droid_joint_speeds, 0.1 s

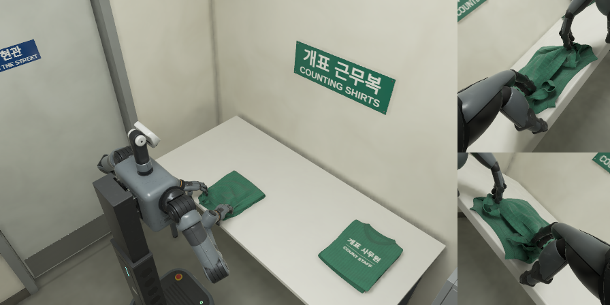R joints -4 50 -61 121 -32 -45 73, 387 -81 33, 23 9 -97, 91 32 25, 72, tips 17 2 124, 28 90 125, 6 91 125, -17 91 121. L joints -10 56 -54 121 -31 -36 72, 389 129 32, 24 -9 -97, -90 36 -26, 72, tips 16 -2 124, 28 -91 125, 6 -90 125, -17 -91 121. Torso joints 733. Base. Camera -438 -1146 1668, 49 58 -65, 74 -67 -4

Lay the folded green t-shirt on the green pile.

[0.16, 0.03, -0.05, 0.13, 0.36, -0.20, -0.19, 0.25, 0.000, 0.000, 0.000, 0.000, 0.000, 0.000, 0.000, 0.000, 0.000, 0.000, 0.000, 0.000, 0.15, 0.08, -0.09, 0.13, 0.28, -0.18, -0.13, 0.25, 0.000, 0.000, 0.000, 0.000, 0.000, 0.000, 0.000, 0.000, 0.000, 0.000, 0.000, 0.000, 0.000, 0.000, 0.000, 0.00]
